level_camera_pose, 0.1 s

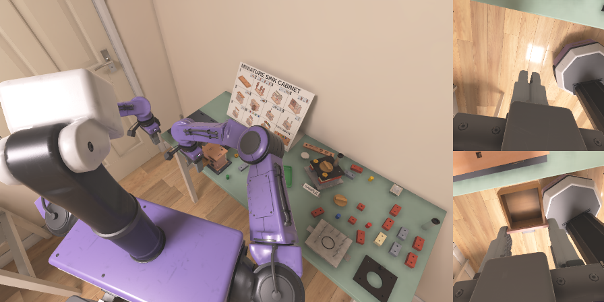R -172 761 541, 1 100 -1, 72 -1 -70, 53. L -374 771 694, 0 100 0, 72 0 -69, 5. Base. Camera 865, -4 78 63, 100 5 0
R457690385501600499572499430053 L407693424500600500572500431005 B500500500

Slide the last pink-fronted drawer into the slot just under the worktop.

R459696388501600500572499430043 L407693424500600500572500431007
